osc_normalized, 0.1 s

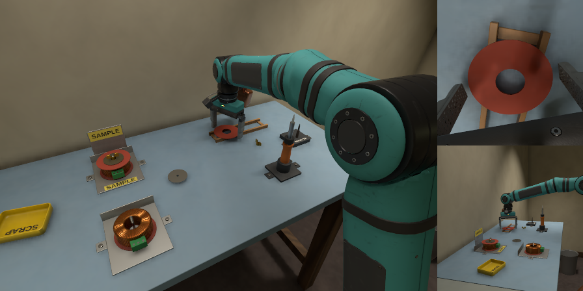R 802 -127 24, 0 0 -100, 93 38 0, 110. Camera 146 277 506, 71 -40 -58, -49 -87 0

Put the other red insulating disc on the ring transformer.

[0.000, 0.000, 0.000, 0.000, 0.000, 0.000, -0.99]
